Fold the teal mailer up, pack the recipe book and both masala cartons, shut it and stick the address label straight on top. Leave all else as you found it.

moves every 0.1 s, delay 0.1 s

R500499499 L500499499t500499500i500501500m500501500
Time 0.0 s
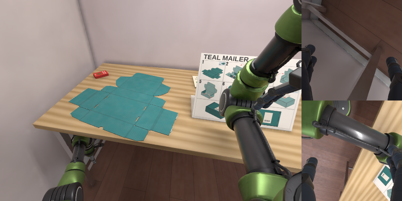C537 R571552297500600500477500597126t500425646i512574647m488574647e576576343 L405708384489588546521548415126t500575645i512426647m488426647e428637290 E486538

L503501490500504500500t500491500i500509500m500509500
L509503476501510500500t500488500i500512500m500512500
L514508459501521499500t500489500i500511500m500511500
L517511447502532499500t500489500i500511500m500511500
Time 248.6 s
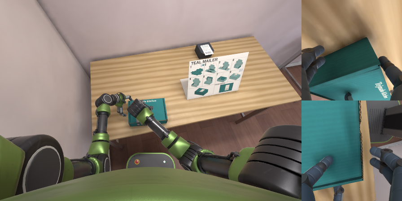C564 R483716325502599484508484402068t500456645i512541647m488541647e545653256 L460726347529596496545490589100t500559645i512442647m488442647e445654250 E500564

R501501497t500506500i500496500m500496500 L500496500
R501486497t500513500i500488500m500488500 L500481504
R505470499499501499500m500488500 L500464508501501501500t500496500i500503500m500504500
R523469508500506499500t500512500i500488500m500488500 L502453509505508508500t500488500i500511500m500512500
R546480515501512498500t500502500i500499500m500499500 L504452507509517516500t500488500i500511500m500512500
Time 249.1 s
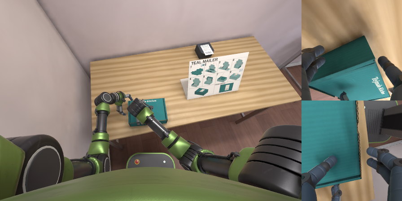C564 R483712324502598483508482402050t500466645i512533647m488533647e546653256 L460722348529596496545490589099t500558645i512442647m488442647e445654250 E500564

R565493517501516497500t500506499i500495499m500495499 L508461503514527524500t500488500i500511500m500512500
R574498516502518496500t500503500i500496500m500497500 L510472501518533529500t500488500i500511500m500512500
R577498511502519496500t500504500i500495500m500495500 L511483499519537532500t500488500i500511500m500512500
R578495506502520496500t500504500i500496500m500496500 L511488498519539533500t500488500i500512500m500512500
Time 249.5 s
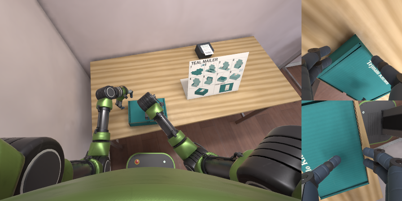C564 R501708329502599483492483402038t500472645i512527646m488528646e551654252 L461708351506600506568492573071t500544646i512455647m488457647e445654248 E500564

R578491500502521495500t500505499i500496499m500496499 L511492497519540533500t500488500i500512500m500512500
R577486496503522495500t500513496i500490497m500490497 L511493497518541532500t500488500i500512500m500512500
R575481490503524494500t500502500i500498500m500498500 L511495496517542532500t500495500i500512500m500510500
R574477486504525494500t500506499i500494499m500494499 L510495497517542532500t500495500i500506500m500505500
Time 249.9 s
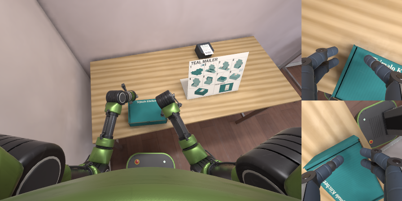C564 R527705331502599485468486406026t500478644i512522646m488522646e556654244 L463705351477592532593511535043t500530646i512468647m488470647e444654242 E500564

R571472482503527494500t500494503i500504502m500504502 L510497497516542532500t500499500i500502500m500501500
R569469479504528494500t500495502 L509497497516543531500t500493498i500503499m500503499
R567466475504529493500 L509497497515544531500t500499500i500501500m500501500
R565464472504531493500 L508498497514544530500t500495499i500505499m500504499
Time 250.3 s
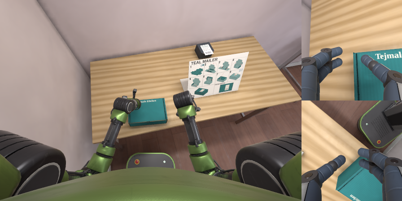C564 R551697326503599488441492420025t500478645i512521646m488521646e558654236 L466703351469572562590544494033t500525645i512475647m488476646e441654235 E500564

R562462470504532493500 L508498497513544530500t500492497i500508498m500507498
R561460469504533493500 L508498497512544530500t500501500i500501500m500500501
R560459468504533493500 L508499497511545531500t500503501m500498501
R560459468504534492500 L508498498511545531500
